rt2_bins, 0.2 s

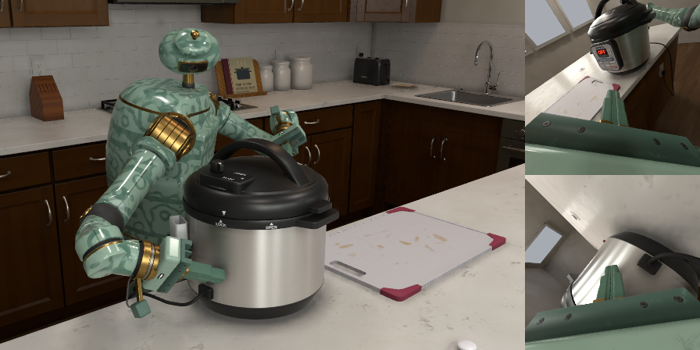R 276 -702 1018, 85 39 -36, -51 42 -75, 0. L 381 -133 1089, 8 -96 -28, -83 9 -55, 0. Camera 424 -1646 1492, -7 96 -28, 100 7 1

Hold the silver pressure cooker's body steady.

0 125 126 127 127 128 127 243 126 124 128 128 128 127 254
